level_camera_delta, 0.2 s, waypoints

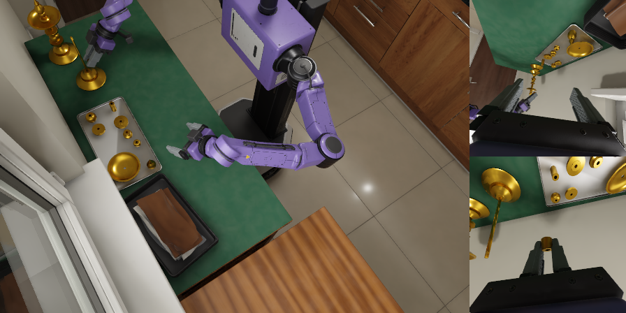R -438 1072 832, -55 76 -34, 52 0 -86, 20. L -103 1076 542, -67 58 47, -57 0 -82, 93. Base. Camera 1335, 6 91 41, 100 -7 0

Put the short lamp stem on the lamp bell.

R461485547501508500490 L500500500 B500500500
